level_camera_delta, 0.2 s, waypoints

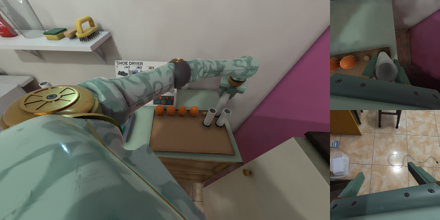R 95 878 -594, -4 81 -59, -97 -16 -16, 110. L 341 427 483, 12 96 27, 91 0 -40, 40. Base. Head 50 49. Camera 1393, 0 75 66, 100 0 0

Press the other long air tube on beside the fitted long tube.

R500500500 L500480500500500500490 B500500500
